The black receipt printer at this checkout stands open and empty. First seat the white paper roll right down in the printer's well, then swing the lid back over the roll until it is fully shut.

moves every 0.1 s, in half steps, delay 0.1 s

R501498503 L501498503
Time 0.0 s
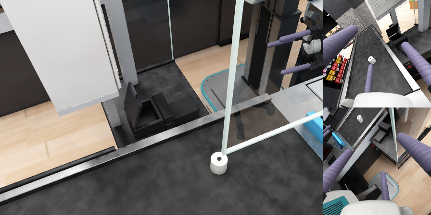C548 R509661570491560420404473490116e503610718 L577673453402510482485529595116e596586498

L494504498498498495500
L486512487496496489500
L473522476493494482500e426518505
L460534466490492472500e406520516
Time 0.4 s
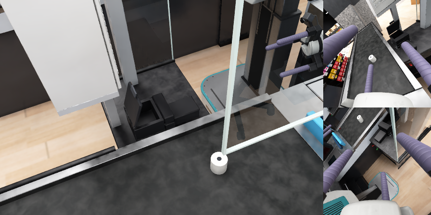C548 R509661570491560420404473490116e503610718 L575675451403515480485532594116e591587498

L456540460490490467500e397524527
L455540457489488465500e398526535
L457540458489488465500e399528542
L458538456488486467500e389546546
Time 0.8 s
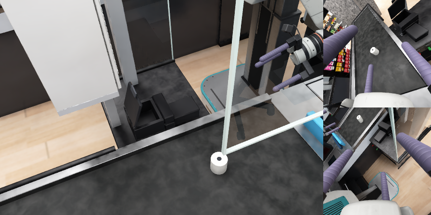C548 R508661570491560420404473490116e503610718 L564685440413539470489543589116e565593505

L458540456488486467500
L456540455489488465500e382578558
L456540455489488465500e398576561
L460536457488488467500
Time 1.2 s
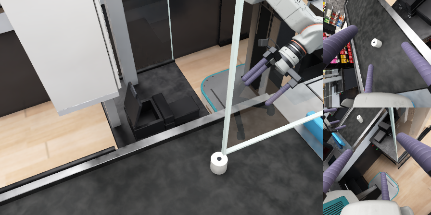C548 R508661570491560420404473490116e503610718 L555694431426555460493552585116e547604513

L467530464490490472500
L478520475493492480500
L486512483493494486500e482512527
L489510484494496489500e512468514
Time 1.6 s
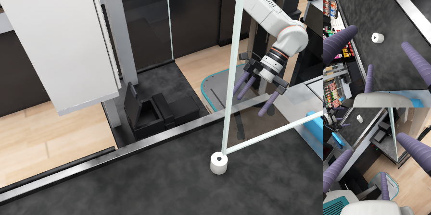C548 R508661570491560420404473490116e503610718 L548700424441565453498558582116e532618524

L491512485496496489500e539432501
L489512484497494488500e561412494
L484512482496494485500e569414491
L482514481494494482500e561434489
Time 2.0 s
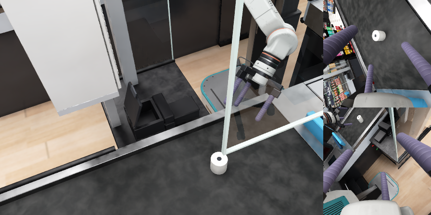C548 R508661570491560420404473490116e503610718 L545703420448568448500561579116e540605524

L480516481494494482500e547456487
L479516478494494482500e532476487
L477522473494494478500e522490485
L472526468492492473500e509502484
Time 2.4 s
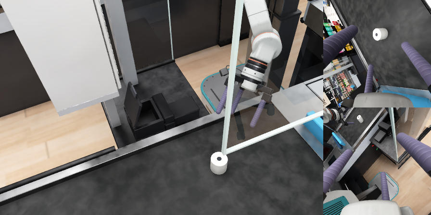C548 R508661570491560420404473490116e503610718 L539708414462572443507564577116e552594520

L470526468490490472500e496512485
L470526468490490472500e483524484
L475522472492492477500e480528487
L481516479494494482500e481526489
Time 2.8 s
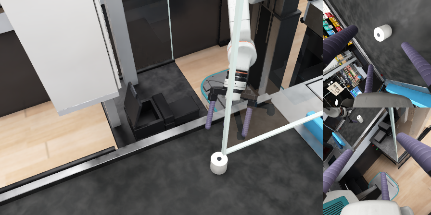C548 R508661570491560420404473490116e503610718 L533714407479574437514566573116e551596517

L490508487496496489500e487518494
Le493510497
hold
hold
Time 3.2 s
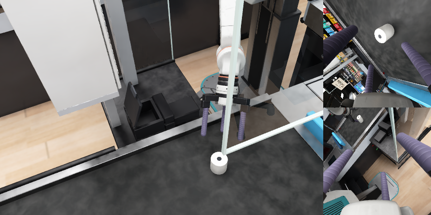C548 R508661570491560420404473490116e503610718 L531716405485574435516567572116e549599516

hold
hold
hold
L504496502
hold
